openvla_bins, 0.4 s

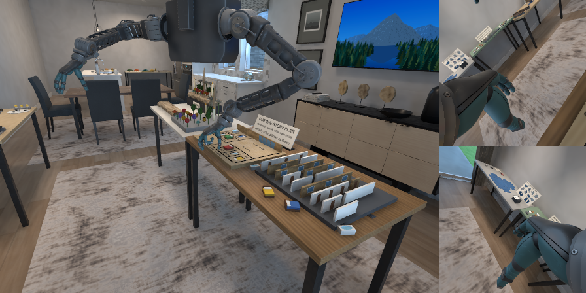R -702 -274 1085, -2 93 37, -53 30 -79, 96, tips 15 -12 123, 21 106 124, 4 106 125, -13 107 122. L -46 3 1135, -1 94 35, 99 -3 10, 67, tips 15 -6 125, 24 -87 126, 6 -88 125, -10 -40 66. Base. Camera 1366, 2 -93 -37

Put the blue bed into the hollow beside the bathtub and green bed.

128 128 128 128 128 128 255 128 128 128 128 128 128 128 128 128 128 128 128 158 154 64 129 67 106 178 128 128 128 128 128 128 128 128 128 128 128 128 128 128 128
